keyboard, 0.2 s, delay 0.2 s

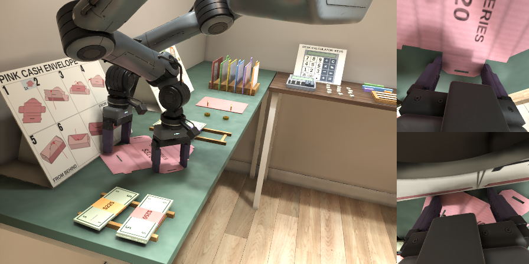R -215 473 1034, -3 100 -8, 33 8 94, 94. L -39 477 928, 0 100 0, 85 0 52, 79. Base. Camera 489, 3 37 93, 100 -9 0

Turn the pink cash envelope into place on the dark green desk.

L> d5 r1 w6 q2 x10
